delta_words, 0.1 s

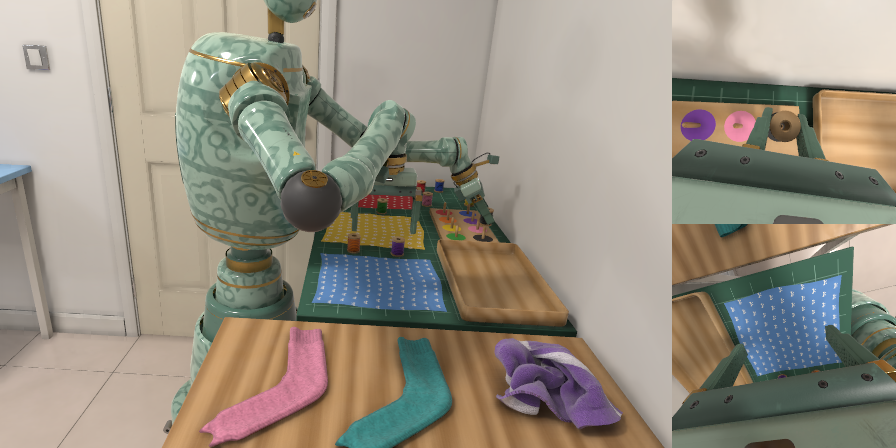R 114 358 932, 1 100 0, -100 1 4, 110. L 437 440 1245, 56 82 -12, -21 0 -98, 33. Base. Camera 521, 1 36 93, 100 -4 0

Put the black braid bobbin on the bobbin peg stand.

R right 0 L left 1 down 6 close 3 B500500500
